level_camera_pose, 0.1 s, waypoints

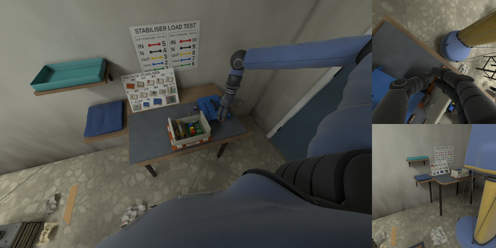R 243 641 526, -8 95 -30, -63 -28 -72, 0, tips 0 -10 175, 15 1 175, -15 10 178. Base. Head -17 53. Camera 1588, 0 80 60, 100 1 0
R561660382492595470437472428000t500500500i500500500m500500500 B500500500 E500500

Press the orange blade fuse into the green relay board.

R551655382506595469470472409001t500514492i500494497m500482492 E495500
